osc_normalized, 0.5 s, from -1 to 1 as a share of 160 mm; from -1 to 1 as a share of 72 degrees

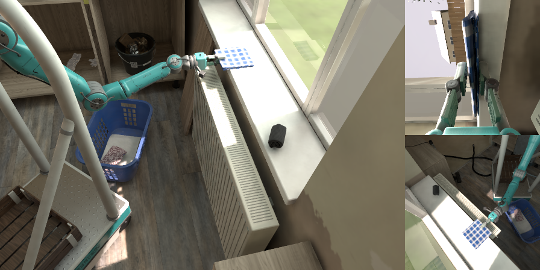R 1019 -453 908, 71 -71 0, 0 0 -100, 16. Camera -91 -977 1813, 56 30 -77, 53 -85 5

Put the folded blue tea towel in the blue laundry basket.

[-0.072, 0.070, 0.182, 0.000, 0.000, 0.000, 1.00]
